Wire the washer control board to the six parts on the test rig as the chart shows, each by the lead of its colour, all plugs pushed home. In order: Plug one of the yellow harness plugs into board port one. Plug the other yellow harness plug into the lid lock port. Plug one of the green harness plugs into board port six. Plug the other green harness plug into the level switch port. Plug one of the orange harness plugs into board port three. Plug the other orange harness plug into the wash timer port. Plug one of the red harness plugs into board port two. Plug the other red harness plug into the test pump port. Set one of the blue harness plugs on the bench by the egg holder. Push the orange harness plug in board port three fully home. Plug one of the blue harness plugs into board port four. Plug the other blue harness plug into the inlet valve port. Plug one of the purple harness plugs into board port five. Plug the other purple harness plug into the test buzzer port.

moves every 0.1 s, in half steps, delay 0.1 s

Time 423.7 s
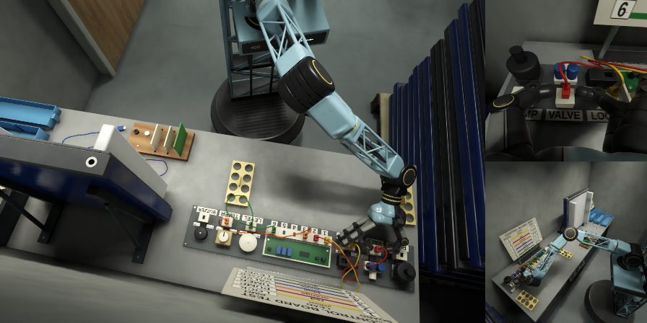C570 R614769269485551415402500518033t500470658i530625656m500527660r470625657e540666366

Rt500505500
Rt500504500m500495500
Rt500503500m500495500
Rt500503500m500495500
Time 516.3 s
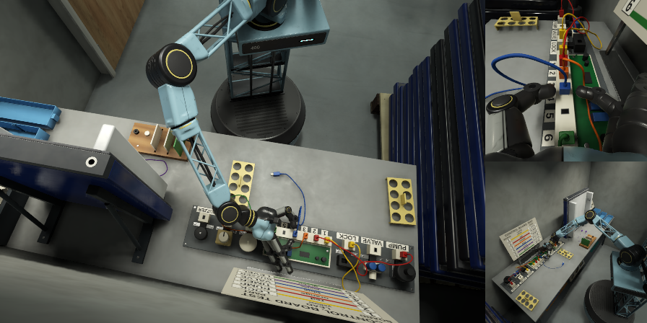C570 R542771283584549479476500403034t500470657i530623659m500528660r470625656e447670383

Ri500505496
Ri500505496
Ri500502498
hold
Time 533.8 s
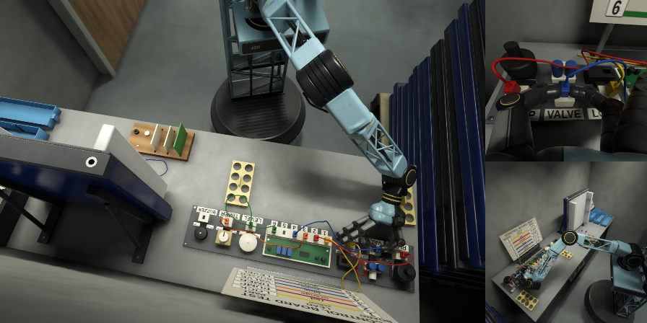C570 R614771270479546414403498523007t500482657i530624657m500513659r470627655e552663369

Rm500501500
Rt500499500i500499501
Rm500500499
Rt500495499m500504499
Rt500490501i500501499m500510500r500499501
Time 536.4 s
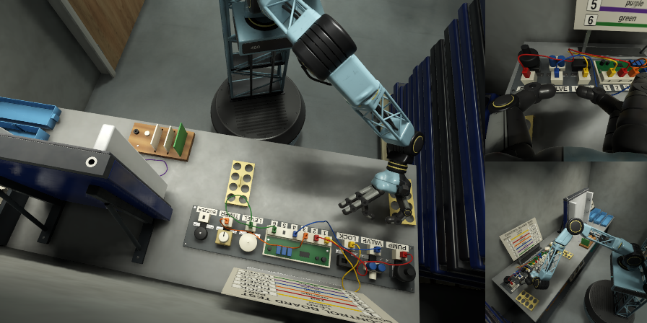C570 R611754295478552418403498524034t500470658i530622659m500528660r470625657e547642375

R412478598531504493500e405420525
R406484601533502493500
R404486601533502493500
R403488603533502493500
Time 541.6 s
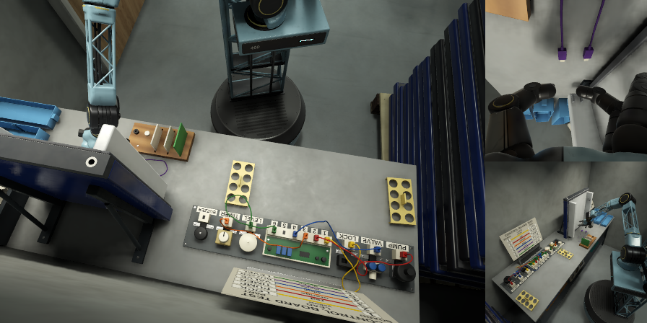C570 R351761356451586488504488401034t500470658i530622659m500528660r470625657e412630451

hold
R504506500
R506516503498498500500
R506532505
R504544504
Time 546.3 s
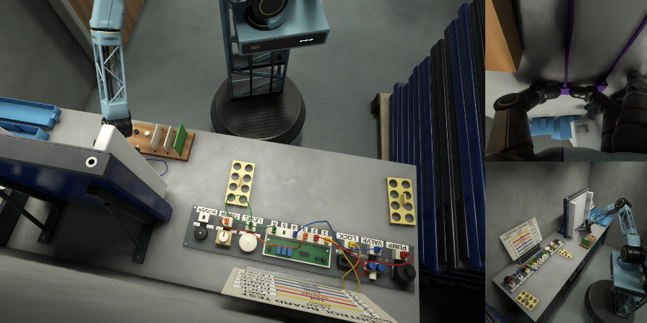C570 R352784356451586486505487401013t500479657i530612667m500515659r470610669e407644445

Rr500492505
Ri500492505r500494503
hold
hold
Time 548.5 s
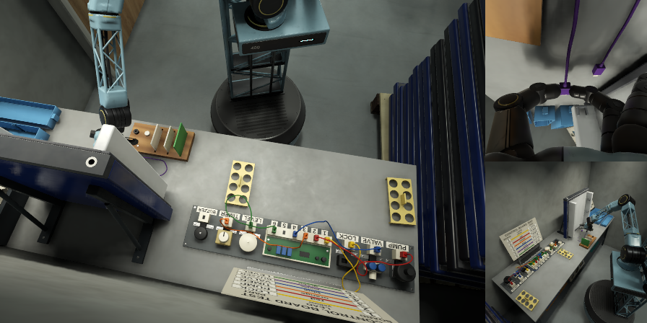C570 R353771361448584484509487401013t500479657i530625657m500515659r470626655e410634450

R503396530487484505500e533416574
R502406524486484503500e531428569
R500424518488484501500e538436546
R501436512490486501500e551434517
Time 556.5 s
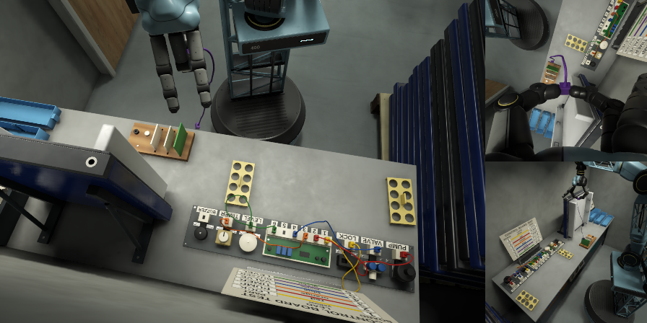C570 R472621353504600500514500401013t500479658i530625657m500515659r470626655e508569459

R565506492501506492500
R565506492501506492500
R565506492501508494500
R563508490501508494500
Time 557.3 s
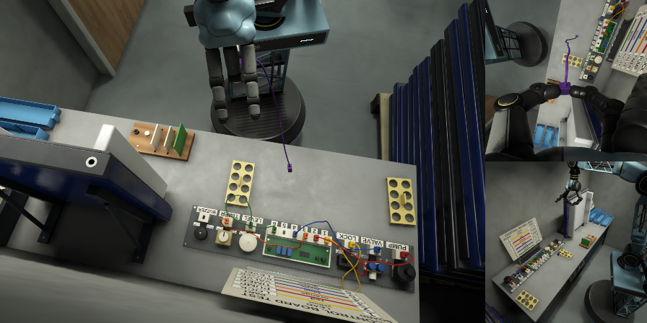C570 R498624349512599501505500400013t500479658i530625657m500515659r470626655e512568461

R561512490500504496500
R561512490500504496500
R563512490498504496500
R580516486
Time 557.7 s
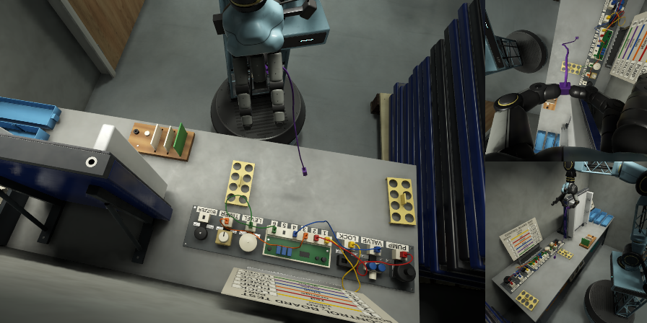C570 R510626347515599501502500400013t500479658i530625657m500515659r470626655e513568460

R600522484500502496500
R612528481
R606530480
R598530484
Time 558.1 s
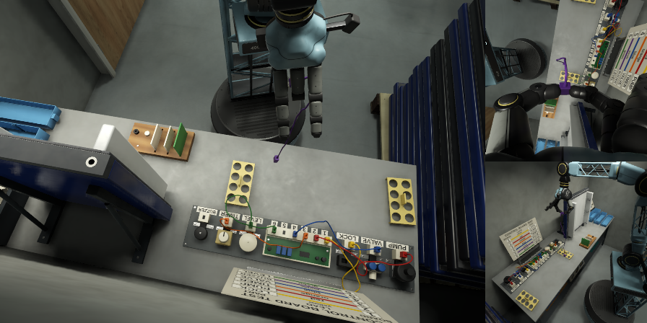C570 R530631343517599501500501400013t500479658i530625657m500515659r470626655e516569458

R594530485
R588528485
R582526486
R576522487
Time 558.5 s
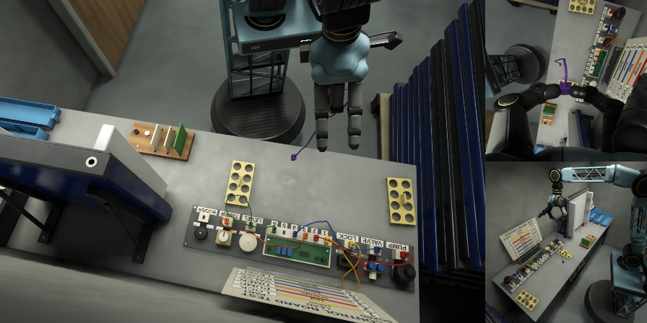C570 R548637340516599501500501400013t500479658i530625657m500515659r470626655e519570454

R573520489
R567514489
R559512490
R547508493
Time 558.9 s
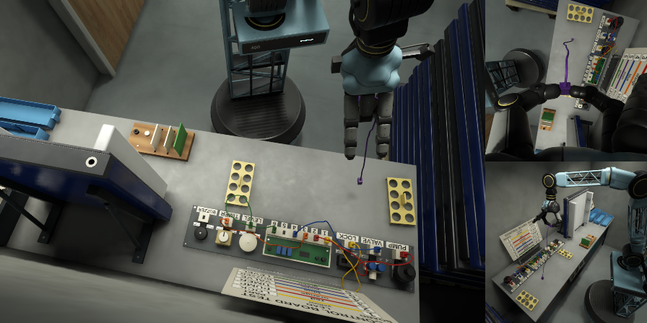C570 R563641338517599501500501400013t500479658i530625657m500515659r470626655e523571449

R535506495
R518504498
hold
hold
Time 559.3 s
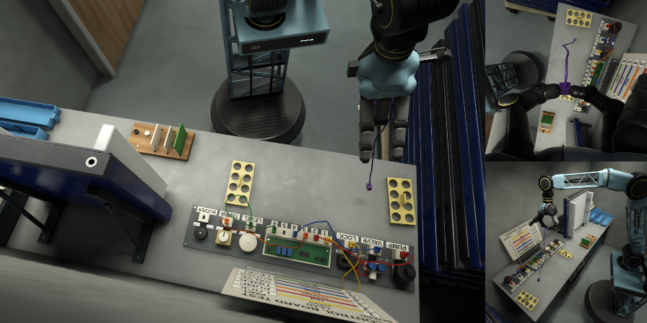C570 R569642337517599501500501400013t500479658i530625657m500515659r470626655e525572446

hold
hold
hold
hold
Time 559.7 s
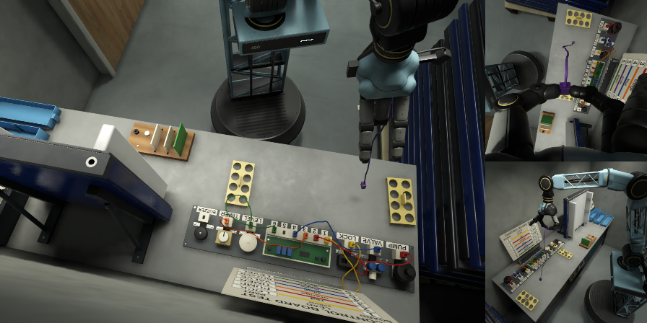C570 R569642337517599500500500400013t500479658i530625657m500515659r470626655e524572446

hold
hold
hold
hold
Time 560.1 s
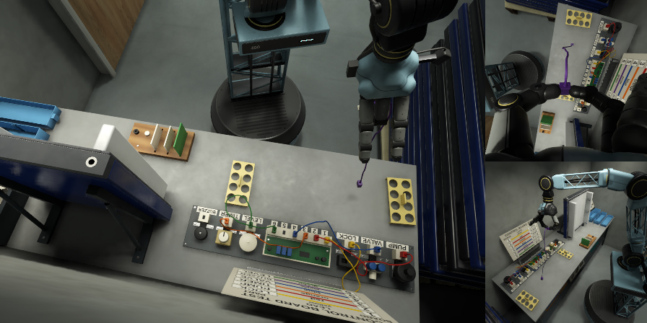C570 R569642337517599500500500400013t500479658i530625657m500515659r470626655e524572446

hold
hold
hold
hold
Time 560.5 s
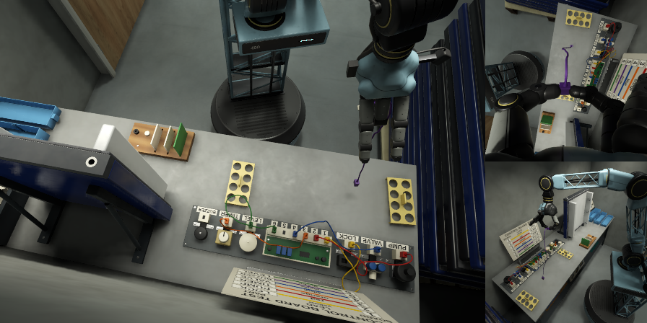C570 R569642337517599500500500400013t500479658i530625657m500515659r470626655e524572446

hold
hold
hold
hold
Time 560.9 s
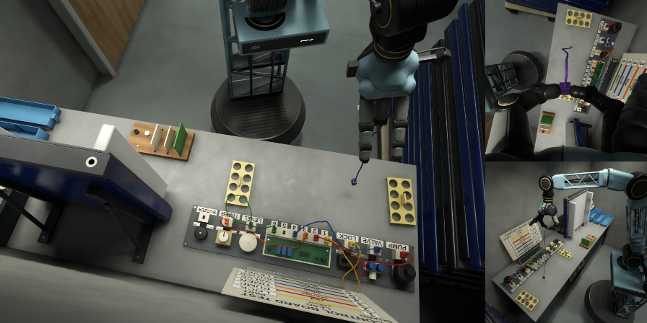C570 R569642337517599500500500400013t500479658i530625657m500515659r470626655e524572446

hold
hold
hold
hold
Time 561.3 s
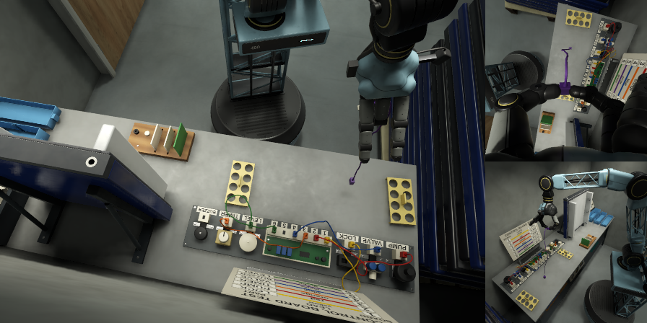C570 R569642337517599500500500400013t500479658i530625657m500515659r470626655e524572446

hold
hold
hold
hold
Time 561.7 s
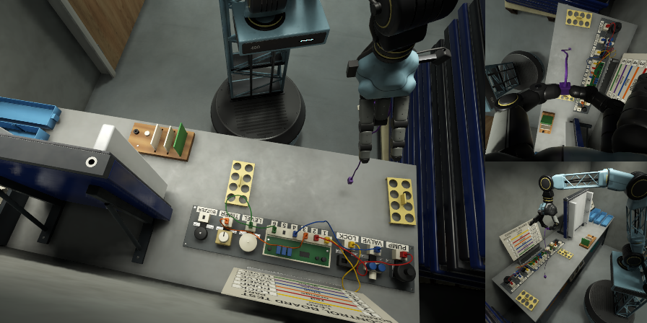C570 R569642337517599500500500400013t500479658i530625657m500515659r470626655e524572446

hold
hold
hold
hold
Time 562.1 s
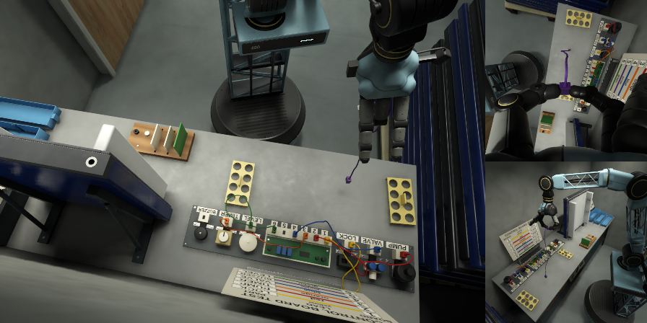C570 R569642337517599500500500400013t500479658i530625657m500515659r470626655e524572446

hold
hold
hold
hold
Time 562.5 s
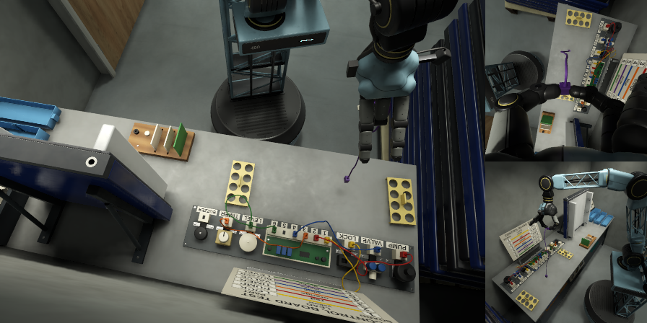C570 R569642337517599500500500400013t500479658i530625657m500515659r470626655e524572446

hold
hold
hold
hold
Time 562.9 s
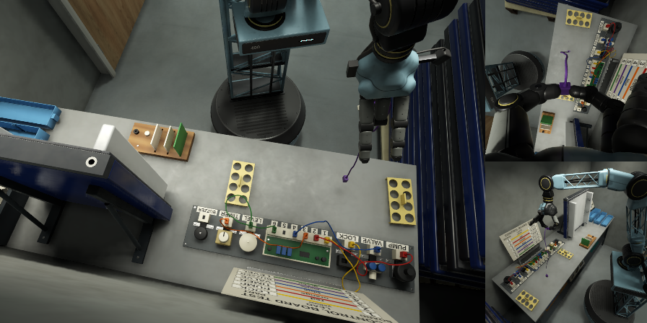C570 R569642337517599500500500400013t500479658i530625657m500515659r470626655e524572446

hold
hold
hold
hold
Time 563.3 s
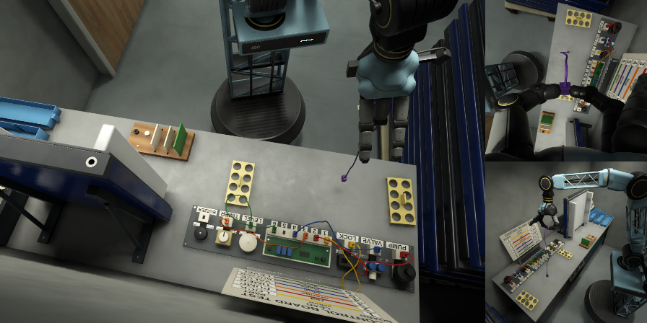C570 R569642337517599500500500400013t500479658i530625657m500515659r470626655e524572446

hold
hold
hold
hold
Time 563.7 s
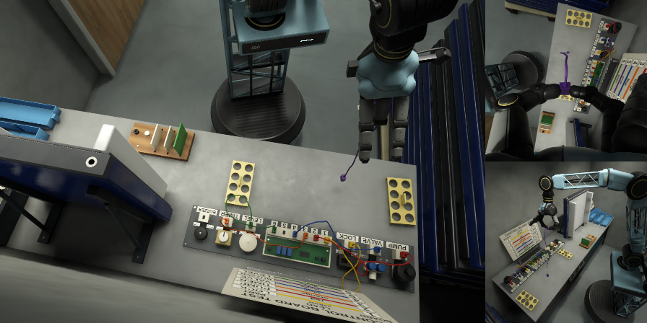C570 R569642337517599500500500400013t500479658i530625657m500515659r470626655e524572446

hold
hold
hold
hold
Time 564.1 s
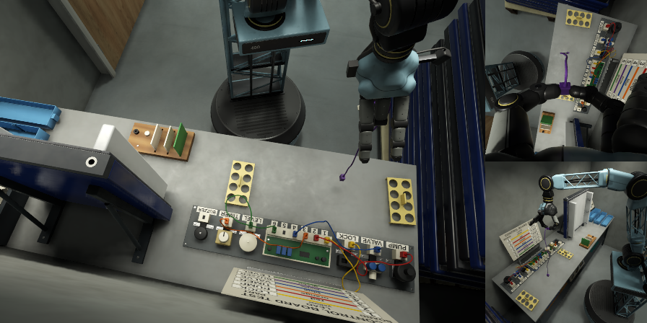C570 R569642337517599500500500400013t500479658i530625657m500515659r470626655e524572446

hold
hold
hold
hold
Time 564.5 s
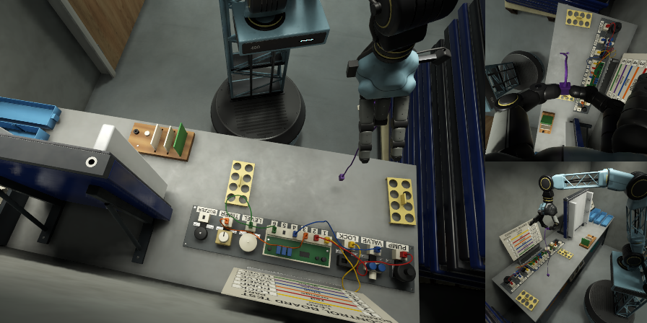C570 R569642337517599500500500400013t500479658i530625657m500515659r470626655e524572446

hold
hold
hold
R500504500
R498512500
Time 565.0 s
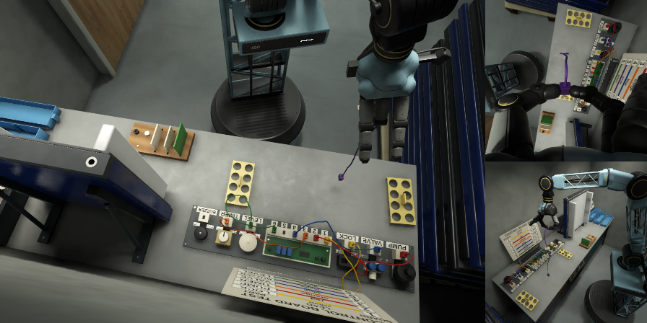C570 R569642337517599500500500400013t500479658i530625657m500515659r470626655e524572446

R498524498
R496536498
R497548494
R493556489
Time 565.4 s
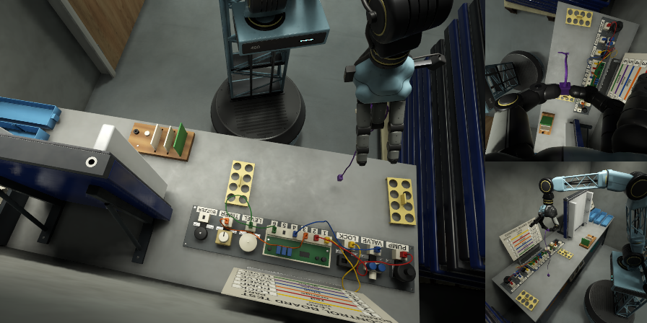C570 R568646336517599501500501400013t500479658i530625657m500515659r470626655e524573446

R488564481
R481566472
R474568459498500498500
R467568449498498496500
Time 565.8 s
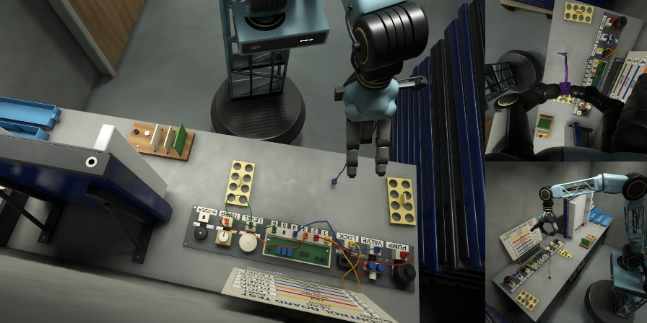C570 R567657334517599501500501400013t500479658i530625657m500515659r470626655e524574442

R460570438499494494500
R453574429499490488500
R450582421500488482500
R446586418502486476500
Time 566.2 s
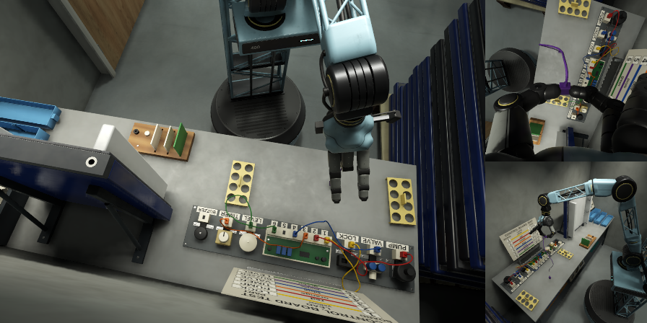C570 R560671323520598501503500400013t500479658i530625657m500515659r470626655e523579430

R446588418503486470500e454564399
R447586422503486466500e446572398
R449586429504492462500e435580403
R453588431504500458500
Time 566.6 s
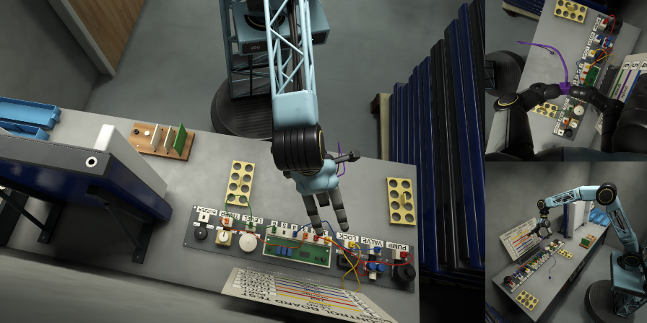C570 R549690305538592507515501401013t500479658i530625657m500515659r470626655e514592409

R454596437504508456500
R458604442505518452500
R463614450503528452500
R468620461501536454500
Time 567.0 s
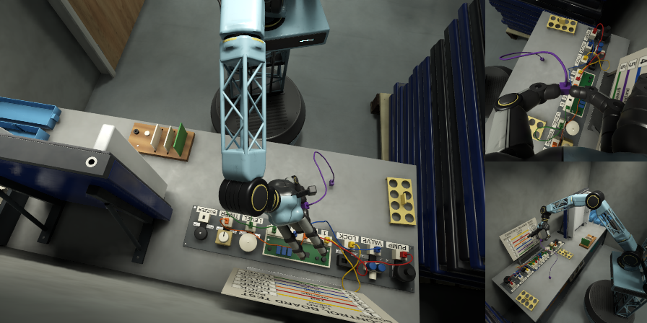C570 R540708292563577508512501401013t500479658i530625657m500515659r470626655e498610392

R476622474498538460500
R483626484497534468500
R489626489498528476500
R495620493498522484500e452574473
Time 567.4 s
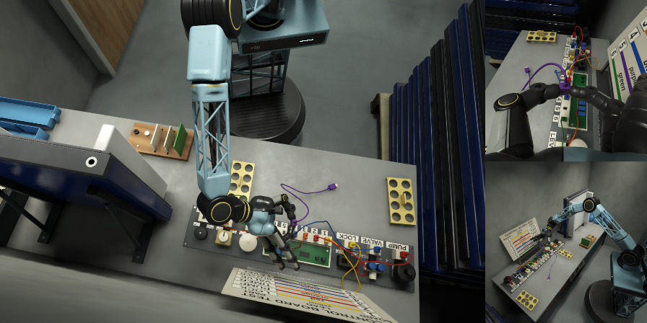C570 R535733285581557492490500401013t500479658i530625657m500515659r470626655e480627385

R496608498497514490500
R500594500
R500578502
R502556500500502500500
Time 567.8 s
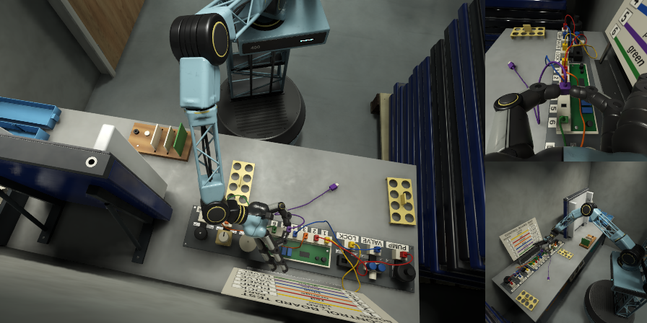C570 R534755284585550483480500402013t500479658i530625657m500515659r470626655e473642379

R500536500
R500522500
R500512500
R502506502
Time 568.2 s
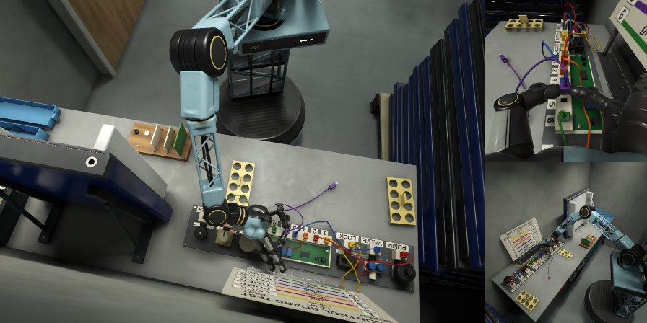C570 R534764284585550483480500402013t500479658i530625657m500515659r470626655e471648377

hold
hold
hold
R498500500
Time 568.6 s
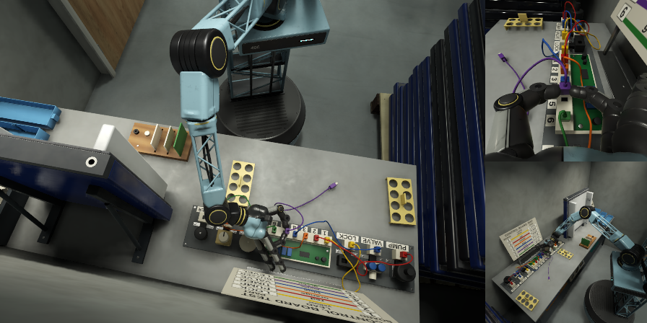C570 R535765284585550482480500402013t500479658i530625657m500515659r470626655e471648377

R496504500500502500500
R494508501500504502500
R494510501
R494510501500502502500
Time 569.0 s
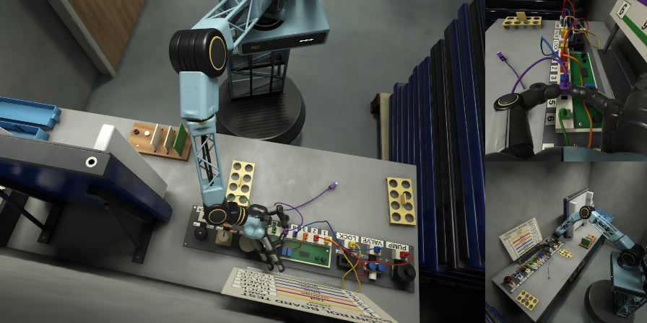C570 R534766284584551481478500402013t500479658i530625657m500515659r470626655e471648377

R494512501500502502500
R496512502
R498512502
R500514500
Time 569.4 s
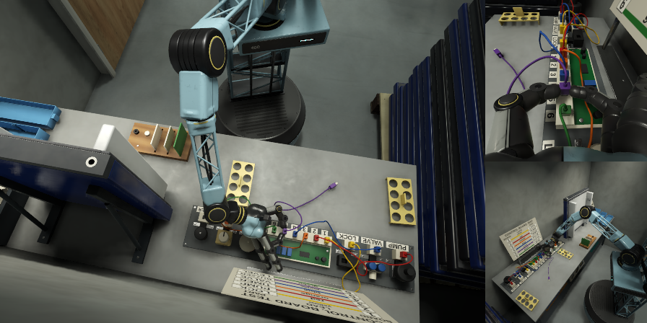C570 R532768284583552480477500403013t500479658i530625657m500515659r470626655e471648377

R500514500
R500500500500500500500
hold
hold
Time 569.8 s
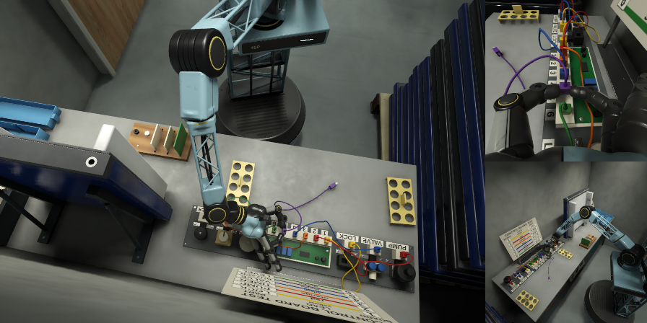C570 R532768284582553480477500403013t500479657i530625657m500515659r470626655e471648377

hold
hold
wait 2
R500506500498500496500
R502510500
